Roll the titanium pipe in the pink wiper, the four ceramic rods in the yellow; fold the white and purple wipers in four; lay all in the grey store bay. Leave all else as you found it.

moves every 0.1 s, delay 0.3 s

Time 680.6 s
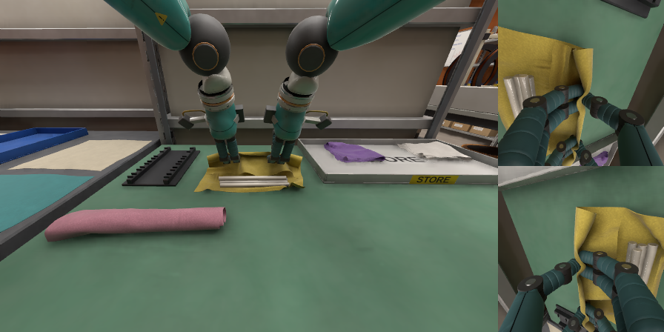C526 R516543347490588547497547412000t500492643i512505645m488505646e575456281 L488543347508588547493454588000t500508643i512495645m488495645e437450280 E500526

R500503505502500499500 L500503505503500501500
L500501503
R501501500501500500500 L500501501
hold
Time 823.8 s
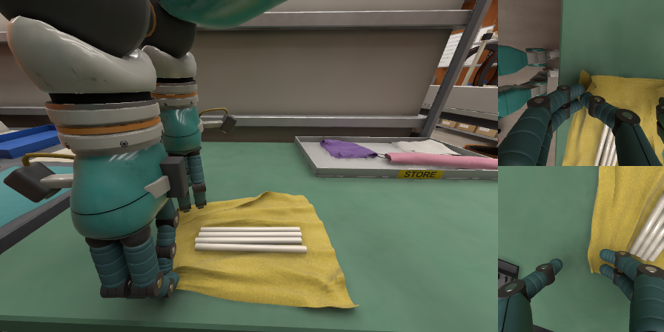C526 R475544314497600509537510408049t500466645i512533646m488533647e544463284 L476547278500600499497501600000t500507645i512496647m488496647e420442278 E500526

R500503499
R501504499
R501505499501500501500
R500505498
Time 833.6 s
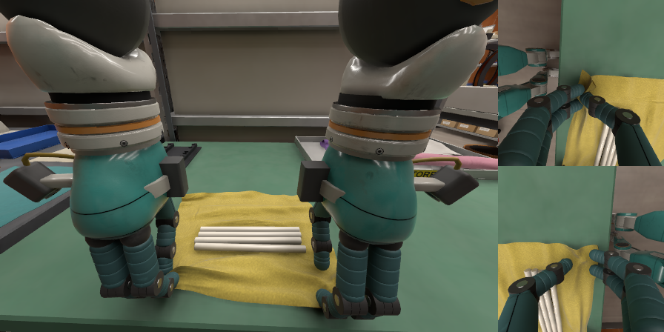C526 R523548278500600499499499400022t500480645i512519647m488519647e589455279 L476547278500600499497501600000t500507645i512496647m488496647e419442278 E500526

R501502499
R500502499
R500502500m500501500
hold
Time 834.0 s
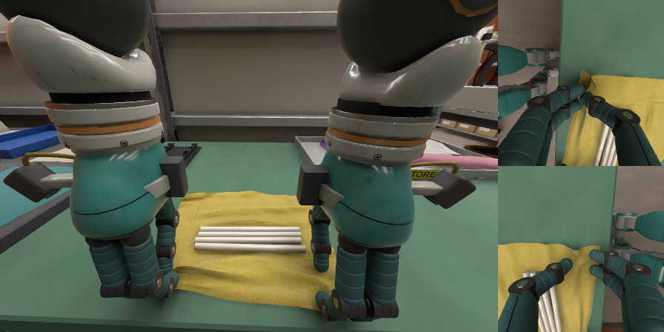C526 R523549278500600499499499400022t500480645i512519647m488519647e589456279 L476547278500600499497501600000t500507645i512496647m488496647e419442278 E500526

hold
Rt500504500i500495500m500496500
R500502499
R500502498t500504500m500495500
R500502497t500504500i500496500m500495500
Rt500504500i500496500m500496500
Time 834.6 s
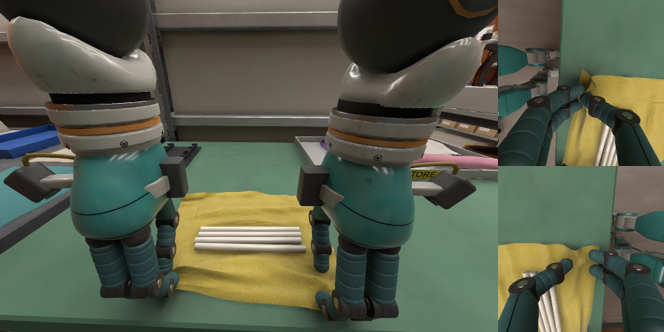C526 R523549278500600499499499400019t500481645i512517646m488517646e589456279 L476547278500600499497501600000t500507645i512496647m488496647e419442278 E500526

R501501497499500500500t500505500i500496500m500496500
R501502497t500505500i500496500m500496500
R500502497t500505500i500496500m500496500
Rt500505500i500496500m500495500
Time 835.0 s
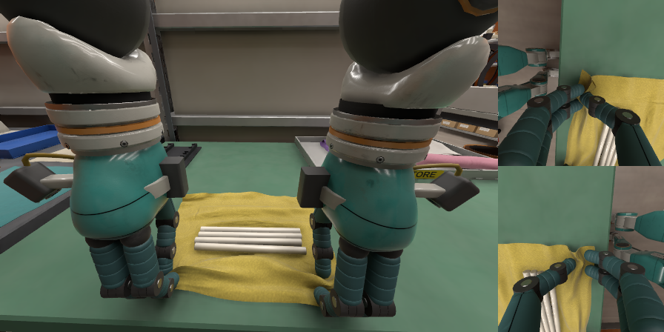C526 R523549278500600499499499400010t500485645i512512646m488512646e589456279 L476547278500600499497501600000t500507645i512496647m488496647e419442278 E500526

Rt500505500i500496500m500495500
Rt500505500i500496500m500495500
Rt500505500i500496500m500495500
Rt500505500i500495500m500495500
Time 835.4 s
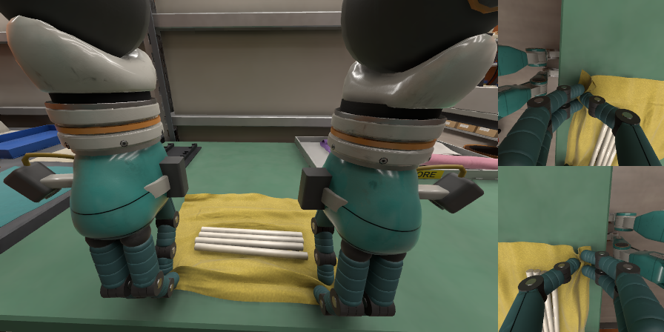C526 R523549277500600498499498400000t500490646i512507646m488507647e589456279 L476547278500600499497501600000t500507645i512496647m488496647e419442278 E500526

Rt500504500i500495500
Rt500506497i500496498m500495498
R501503499t500511495i500492496m500492496
R501502499t500514493i500490495m500489495
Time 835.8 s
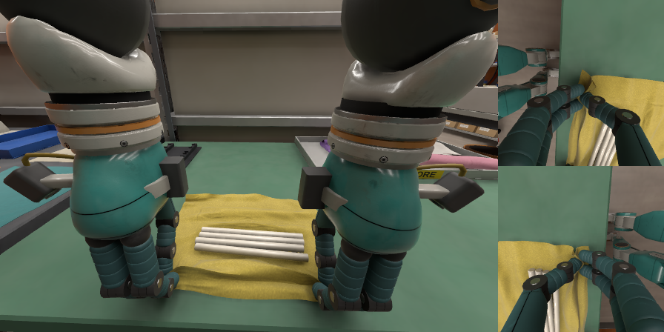C526 R523548277500600498499498400000t500492647i512505647m488505648e589456279 L476547278500600499497501600000t500507645i512496647m488496647e419442278 E500526

Rt500513494
hold
hold
R501499500500502500500 L499499501500502500500
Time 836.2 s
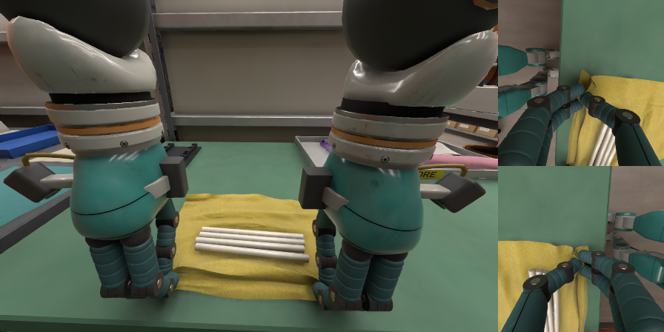C526 R523548277500600498500498400000t500493646i512504647m488504647e589456279 L476547278500600498497502600000t500507645i512496647m488496647e419442278 E500526

R501496501500503500500 L499498502500504500500
R501493502499503500500 L499497503499505500500
R501491504499503499500 L499496504499506500500
R501490506498502499500 L499494507499504500500
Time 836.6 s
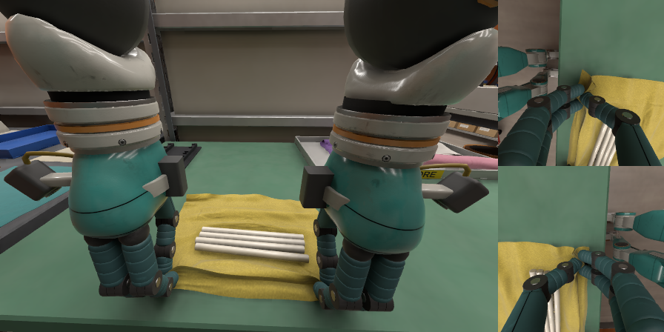C526 R523548277500600498497498400000t500493646i512504647m488504647e590455279 L476546279500600499500501600000t500507645i512496647m488496647e419441278 E500526

R500491507497501500500 L500492509497501500500
R501493509496500500500 L500492510496500500500
R501494510496500500500 L500493510496500500500
R501495511496500500500 L500494511496500501500
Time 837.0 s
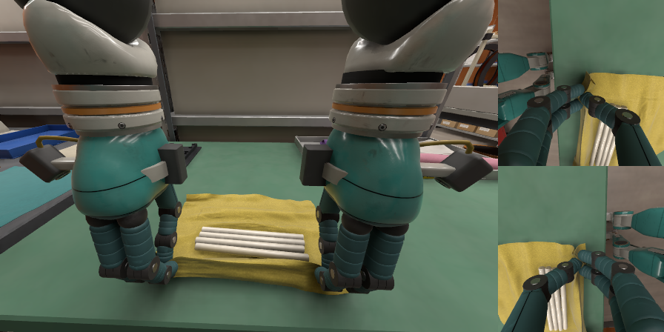C526 R523544279500600496494496400000t500493646i512504647m488504647e590453278 L476544281500600497505503600000t500507645i512496647m488496647e418441277 E500526

R501497511495500500500 L501495511496500500500
R501498511495500501500 L501496511496500500500
R500499511495500501500 L500498512496500500500
R500501511495500500500 L500500513495500500500e505505503
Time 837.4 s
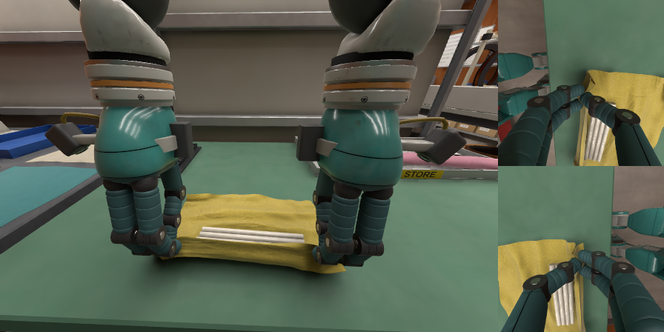C526 R524541283500599490494490401000t500493646i512504647m488504647e591453278 L476541285499600491505509599000t500507645i512496647m488496647e417441277 E500526

R501503511495500500500 L500502513494500501500
R501504512495500500500 L500503512495500501500
R500505511495500500500 L500505511495500500500
R500505511495500500500 L500506511495500500500
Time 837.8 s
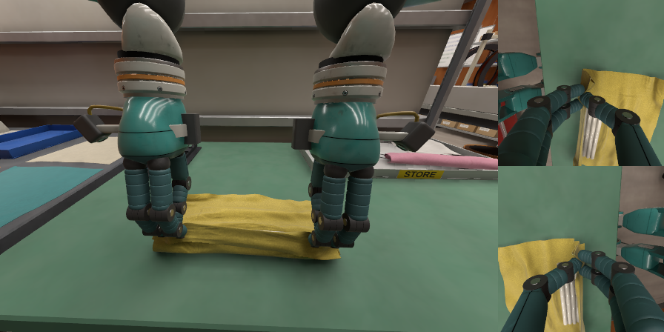C526 R524541288499598482494482402000t500493646i512504647m488504647e591455278 L476541291499599484505516599000t500507645i512496647m488496647e418444278 E500526

R500506510496500500500 L500507511495500500500
R500506510496500500500e494506503 L501508510495500500500
R501507509496501501500e494506503 L501508509495500500500
R501506507497500500500 L500507507497500500500
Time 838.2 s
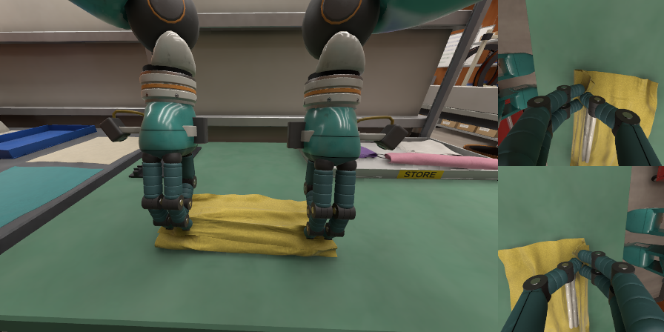C526 R524543293499597474494474404000t500493646i512504647m488504647e589459280 L476543296498597476505524597000t500507645i512496647m488496647e420448280 E500526

R500505504 L500505505498500500500
R500502502500500500500
R500501501
hold
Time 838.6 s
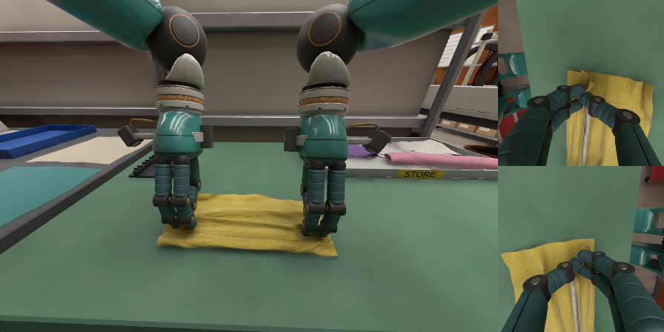C526 R524546296499595469495469405000t500493646i512504647m488504647e586462281 L476546299498595470505530595000t500507645i512496647m488496647e423454282 E500526

hold
hold
hold
hold
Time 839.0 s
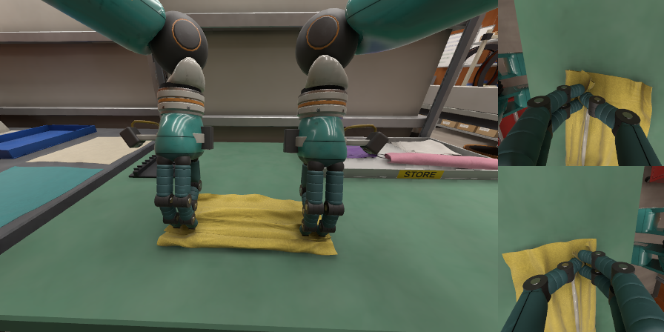C526 R524546296499595469494469405000t500493646i512504647m488504647e586463281 L476546299498595469505531595000t500507645i512496647m488496647e423455282 E500526

R500500502502500500500i500491496m500490496 L500500502502500500500
R500499504504500500500t500507496i500496497m500496497 L500500504504500500500t500495497i500503498m500503498
R500499505505500500500t500496498i500506499m500506499 L500499505505500500500t500504499i500493499m500493499
R500500505506500500500t500489499i500513499m500513499 L500499506506500500500t500511500i500486500m500487500
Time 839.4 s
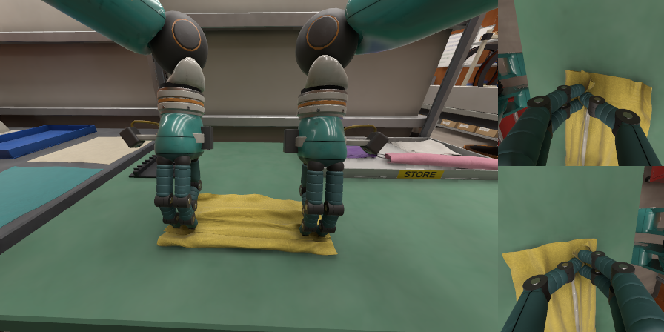C526 R524546296499595470494470405000t500493646i512504647m488504647e586463281 L476546299498595470505530595000t500507645i512496647m488496647e423455282 E500526

R500500506507500499500t500487500i500514500m500515500 L500500506507500499500t500512500i500485500m500486500
R500500506507500499500m500511501 L500500506507500499500t500509501i500490501
R500501507507500500500t500496500i500505500m500505500 L500501507507500500500m500496500
R500501508507500500500i500501500m500501500 L500501508507500500500
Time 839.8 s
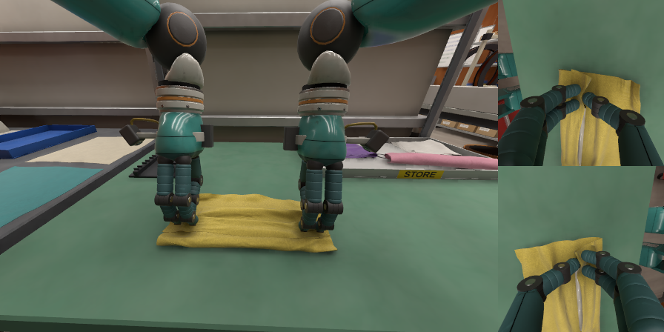C526 R524546299499598479494479402012t500484645i512514646m488513646e586460281 L476546302499598479506521598012t500516645i512486646m488486646e422452282 E500526

R500500508507500500500 L500501508507500500500
R500500509507500500500 L500500509507500499500
R500499509506500499500 L499499509506500499500
R500498509504500499500 L499498510505500500500
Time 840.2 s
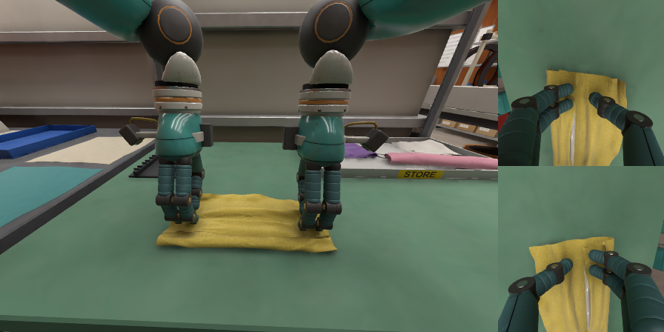C526 R524546302499599488494488401021t500481645i512518646m488518647e587459280 L476546305499599488506512599020t500519646i512482647m488482646e422451281 E500526

R500497510503500500500 L500496511504500500500
R500495511503500500500e497494500 L501495511
R500494511 L500494510501500500500
R500493510 L500494509
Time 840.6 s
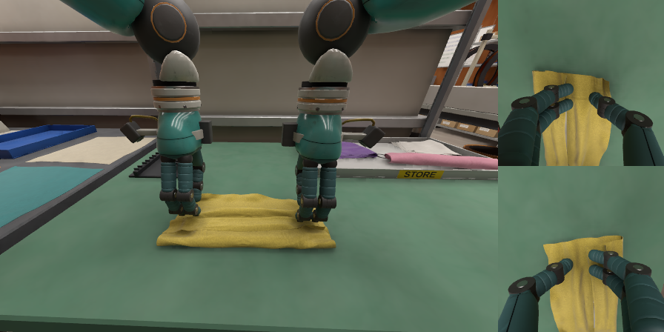C526 R524546306500600496494496400020t500481645i512518646m488518647e586458280 L476546310500600497506503600020t500519646i512482647m488482646e422449281 E500526

R500496507 L500495507
R500497505 L500497505
hold
hold
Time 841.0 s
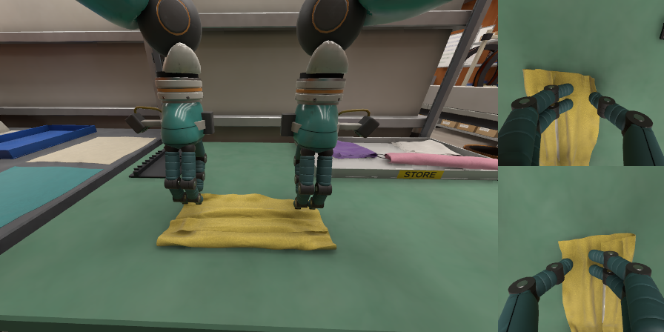C526 R524543311500600498494498400020t500481645i512518646m488518647e585456280 L476543314500600498506502600020t500519646i512482647m488482646e422448281 E500526

L500500500
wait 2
R500500496501500500500t500504500i500496500m500495500 L500500496501500500500t500495500i500505500m500505500
R501500491 L499500491502500500500
R502500486502500500500t500504500m500495500 L499499486502500500500t500495500i500505500m500505500
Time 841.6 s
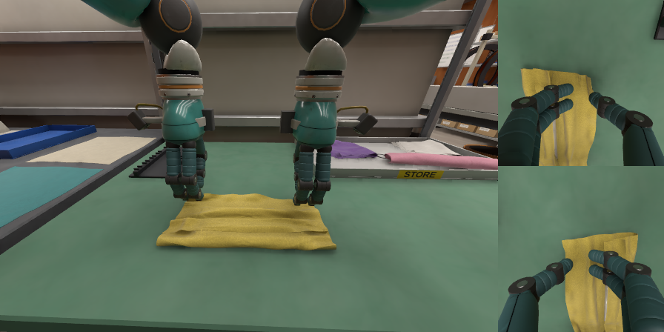C526 R524543312500600498494498400020t500481645i512518646m488518647e585456280 L476543315500600498506502600020t500519646i512482647m488482646e422448281 E500526

R502500483503500500500t500504500i500496500m500495500 L499499482503500500500i500502500m500502500
R502499482503500500500t500504500i500496500m500497500 L499500481503500500500t500493497i500506498m500505498
R501500482502500500500t500503499i500498499m500497499 L498501481503500500500t500498500i500503500m500502500
R501501482502500500500t500510496i500492497m500491497 L498501482t500494498i500505499m500504499e498490496
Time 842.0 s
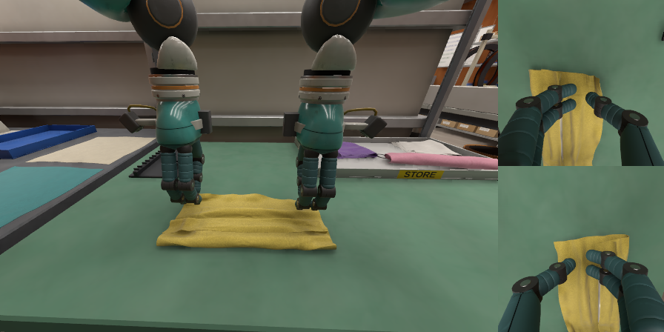C526 R524543307500600501494501400012t500485645i512514646m488513647e587455280 L476543310500600501506499600011t500514646i512487647m488487647e421447280 E500526

R501501482t500502500i500499500m500498500 L499501482t500489496i500508497m500508497
R501502482t500506498i500495499m500494498e502495499 L499503482t500499500i500501500m500501500
R501504483t500496503i500502502m500504502 L499505483500500500500t500505502i500497501m500498501
R501504487m500504501 L499504486t500507503m500496502
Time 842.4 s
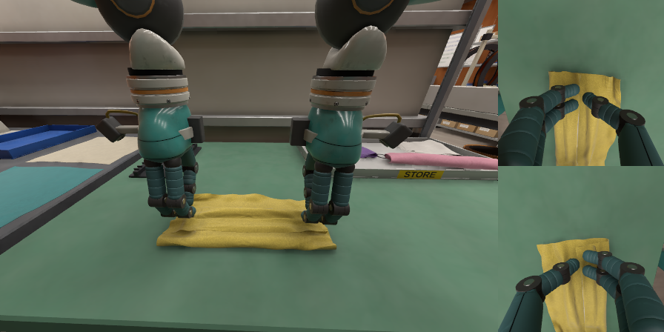C526 R525543300500600505494505400000t500492643i512509645m488507645e590454278 L475543302500600504506496600002t500509644i512491646m488490646e419442278 E500526

R500501491t500496502 L500502491
hold
L500501499
L500500500
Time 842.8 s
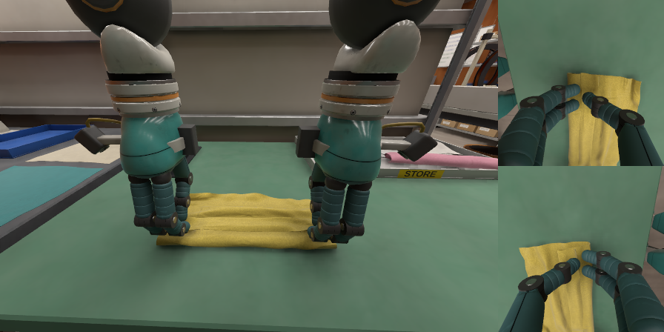C526 R525544293500600505494505400003t500489645i512510646m488510646e591452278 L475544295500600505506495600004t500511645i512490646m488490646e419440277 E500526

hold
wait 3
R500502501 L500501501
R500503502 L500503501
R500504503 L500504501
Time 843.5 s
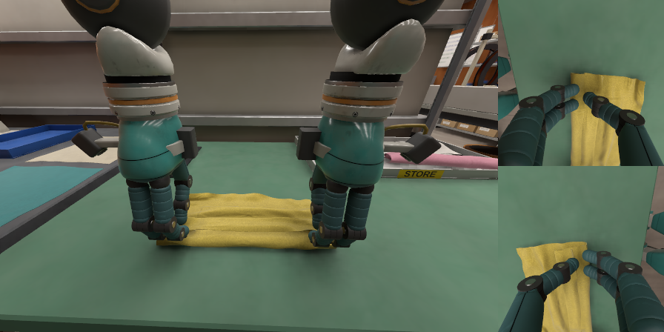C526 R525544292500600504494504400005t500489645i512510646m488511646e591452278 L475544295500600504506496600005t500511645i512490646m488490646e419441278 E500526

R500504504 L500505502
R499505504 L499505502
R499505504 L499505502
R500504503 L500504502
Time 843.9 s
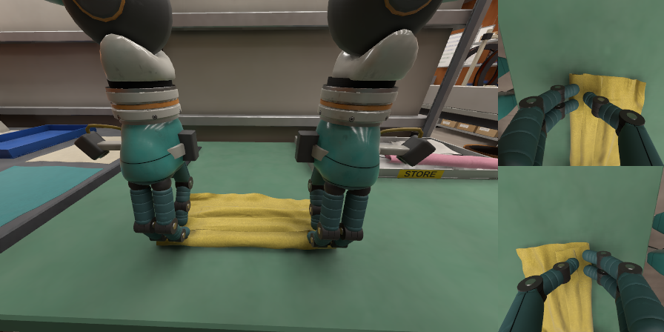C526 R525545294500600504494504400005t500489645i512510646m488511646e590453278 L475546295500600504506496600005t500511645i512490646m488490646e419442278 E500526

R500503502 L501503501
hold
hold
hold
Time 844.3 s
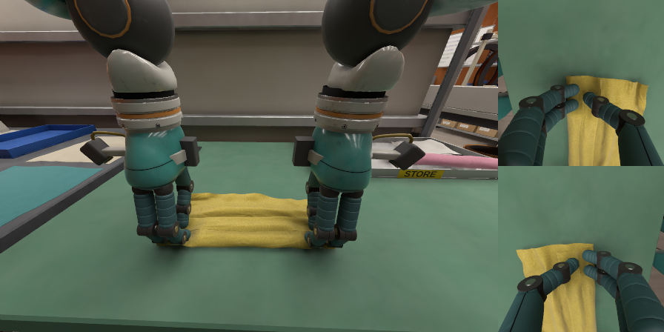C526 R525547295500600504494504400005t500489645i512510646m488511646e590454278 L475548296500600504506496600005t500511645i512490646m488490646e419443278 E500526

hold
R500501500 L500501500
R500502500 L500503500
R500503500 L500504500
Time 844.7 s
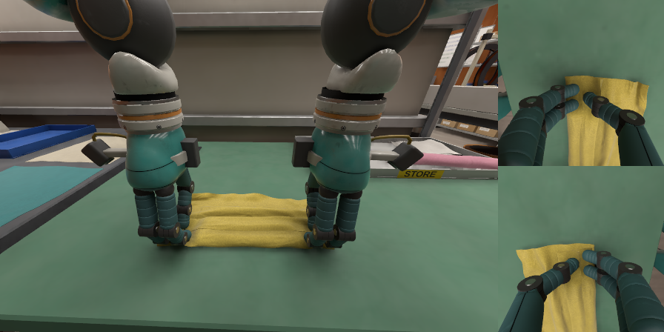C526 R525547295500600504494504400005t500489645i512510646m488511646e590455279 L475548296500600504506496600005t500511645i512490646m488490646e419443279 E500526

R500504500 L500505501
L499505501
R500503501i500501500m500501501 L499505500i500499501m500499501
R500503501
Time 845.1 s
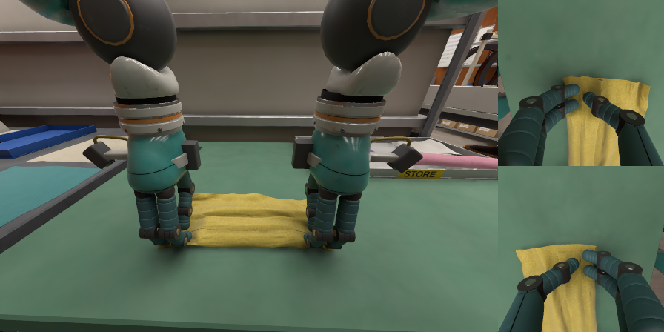C526 R525548295500600504494504400004t500489645i512510646m488510646e590455279 L475549296500600505506495600004t500511645i512490646m488490646e420444279 E500526

R500504501
Rt500499500 L499504500t500501501
Rm500502502 Li500498502m500498502
Ri500502501 Lt500501501
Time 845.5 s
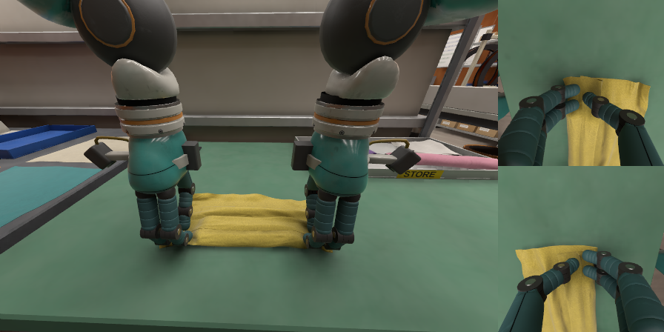C525 R526546296500600504494504400004t500489645i512510646m488509646e590453279 L476546297500600505507495600003t500511645i512491646m488491646e420442280 E500526

Rm500503502 Li500497502m500497502
Rt500499501
Ri500502502 Lt500502500
Rm500504502
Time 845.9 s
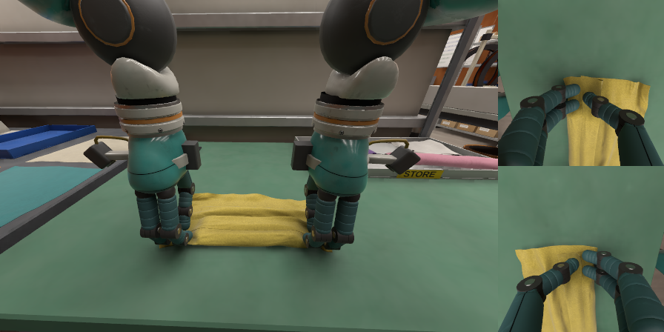C525 R526546296500600504494504400004t500489645i512510646m488509646e590453279 L476546297500600505507495600003t500511646i512491646m488491646e420442280 E500526

Li500496502m500496502
Rm500504502 Lt500513500
Ri500503501 Lt500520502
Lt500529504
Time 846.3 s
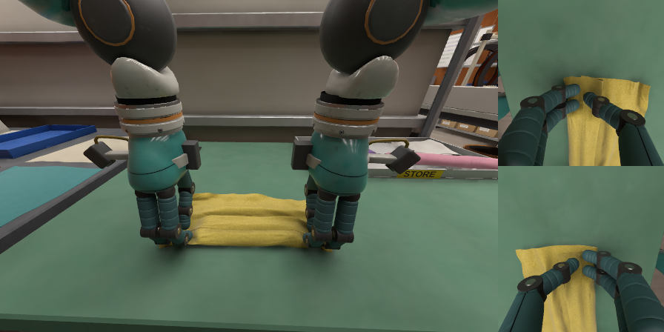C525 R526546296500600504494504400004t500489645i512510647m488509646e590453279 L476546297500600505507495600004t500512645i512491646m488491646e420442281 E500526

Rm500505501 Lt500529502
R500504500t500498500 Lt500529500
Lt500527497m500496501
Rm500504502 Lt500520497
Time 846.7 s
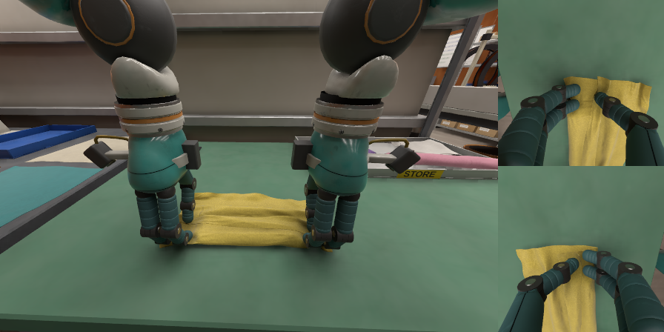C525 R526546296500600504494504400004t500489646i512510647m488510647e590453279 L476546297500600505507495600023t500531648i512491647m488491647e420442280 E500526

Rt500499501 Lt500514498
Ri500503502
L499505500
hold
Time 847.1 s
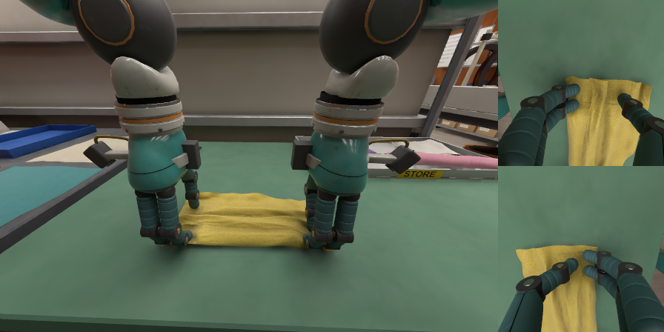C526 R525548295500600504494504400006t500488645i512510646m488511646e590456279 L475548296500600505506495600054t500561646i512491646m488490646e420444279 E500526

Ri500504501
hold
R500504500499500500500
R501504500496500500500
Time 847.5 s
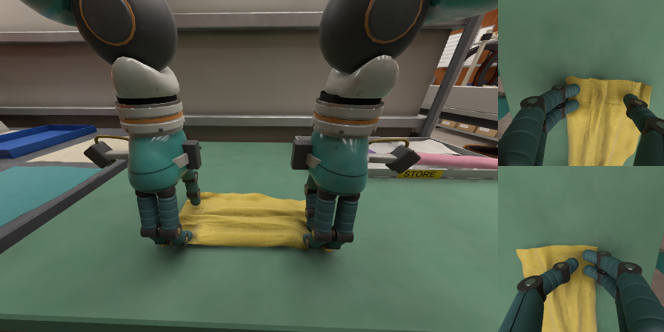C526 R525548295500600504494504400005t500488646i512510647m488511647e590455279 L475548296500600505506495600059t500567645i512491646m488490646e420444279 E500526

R501504500494500500500
hold
R500505500498500500500t500499500
Ri500502501
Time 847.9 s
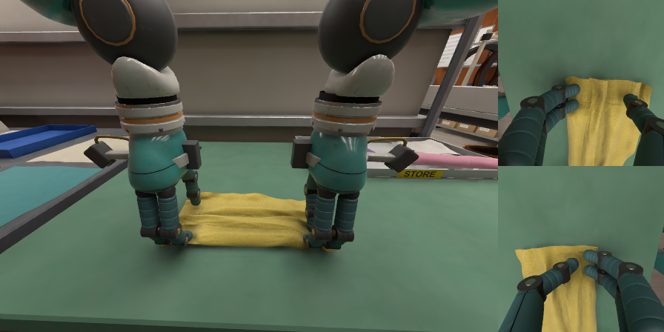C526 R525548295500600501494501400006t500488646i512511647m488511647e590456279 L475548296500600504506495600059t500567645i512491646m488490646e420444279 E500526

Ri500501501
Rm500502501
Rm500501500
hold
